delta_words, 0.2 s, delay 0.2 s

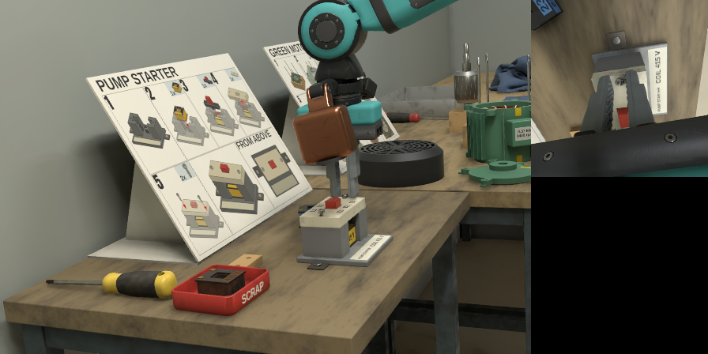R 91 252 1073, 0 100 0, 93 0 -37, 15. Camera 1090, -2 21 98, 100 9 0

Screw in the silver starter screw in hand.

R near 1 ccw 57
